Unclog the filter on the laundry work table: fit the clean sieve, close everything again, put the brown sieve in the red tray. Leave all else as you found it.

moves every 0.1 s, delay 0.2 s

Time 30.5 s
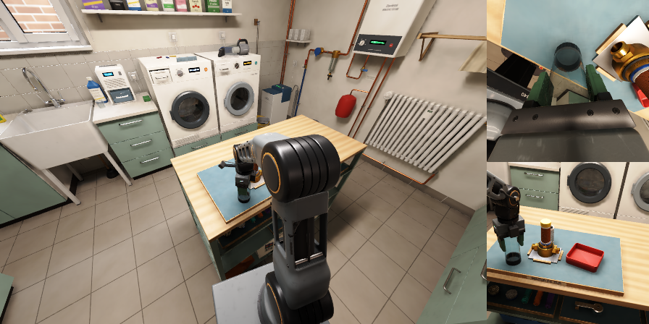C541 R504642364500600500521500598060e523546296

hold
R500500501
hold
hold
hold
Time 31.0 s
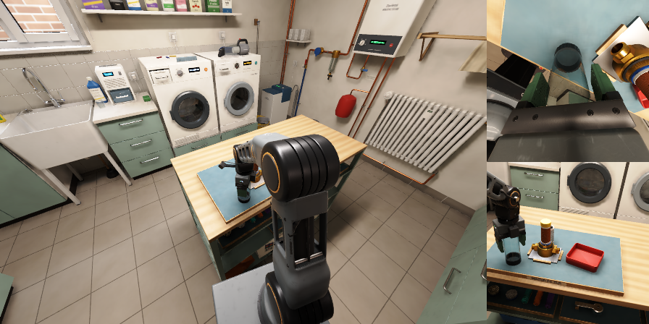C541 R504642364500600500520500598072e523546296

R500492500500502500500
R500483500500506500500
R500471499500516500500
R500461500500527500500
R501456502500533500500
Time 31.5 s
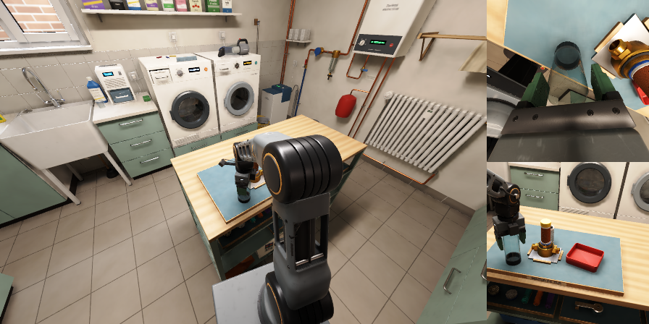C541 R504639365500600500525500597072e524546294

R503457506500536500480
R509468519499537500500
R515481534499537500500
R518491542500536500500
